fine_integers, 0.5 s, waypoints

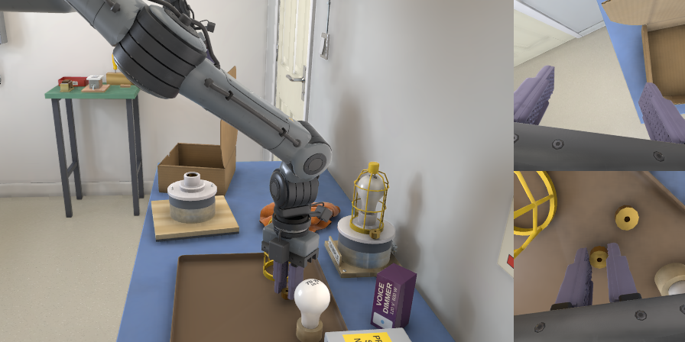R 480 -292 32, 0 0 -100, 73 -69 0, 20. L 325 523 309, 43 9 -90, -48 -82 -31, 94. Base. Camera 336 -1039 549, 10 93 -35, 100 -10 3
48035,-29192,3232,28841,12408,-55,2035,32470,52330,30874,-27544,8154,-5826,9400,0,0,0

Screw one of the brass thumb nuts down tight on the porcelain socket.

47643,-27933,13357,28818,12529,-81,1068,32498,52287,30863,-27546,8152,-5832,9400,-8,14,-1
